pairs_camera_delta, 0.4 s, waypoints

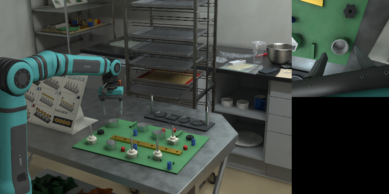R -159 71 1894, 3 94 35, -100 1 6, 68. Camera 799, -3 -94 -35

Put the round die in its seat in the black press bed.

position x=+2 y=+41 z=+17 rotation rx=+0.0 ry=+0.2 rz=-0.5
